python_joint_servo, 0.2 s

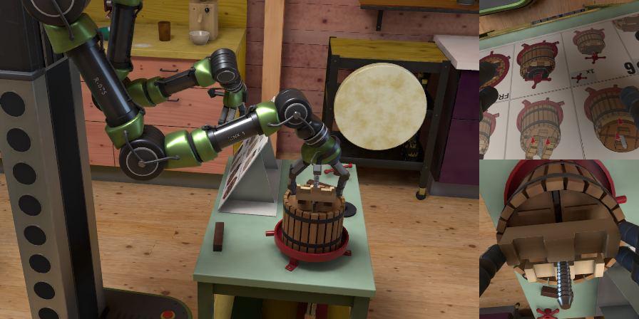R joints -15 16 97 0 -72 -163, 605 -51 206, -1 19 -98, -100 -4 0, 92, tips 0 -53 145, 12 55 146, -12 55 147. L joints 3 -20 133 -38 -97 -118, 337 300 186, 0 0 -100, 26 96 0, 106, tips 0 62 145, 12 -61 147, -12 -61 147. Torso joints 630. Base. Camera 606 -1233 856, -14 89 -44, 99 17 2
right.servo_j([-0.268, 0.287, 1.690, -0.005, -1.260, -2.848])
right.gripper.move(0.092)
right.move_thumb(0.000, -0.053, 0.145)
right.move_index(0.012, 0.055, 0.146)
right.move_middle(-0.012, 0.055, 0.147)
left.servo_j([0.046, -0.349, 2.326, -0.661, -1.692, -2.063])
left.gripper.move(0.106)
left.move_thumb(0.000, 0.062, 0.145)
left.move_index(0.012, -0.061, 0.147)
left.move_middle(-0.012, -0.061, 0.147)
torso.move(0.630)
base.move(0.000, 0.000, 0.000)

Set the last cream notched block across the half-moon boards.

right.servo_j([-0.265, 0.277, 1.690, 0.005, -1.237, -2.846])
right.gripper.move(0.077)
right.move_thumb(0.000, -0.042, 0.146)
right.move_index(0.012, 0.046, 0.147)
right.move_middle(-0.012, 0.046, 0.148)
left.move_middle(-0.012, -0.060, 0.147)
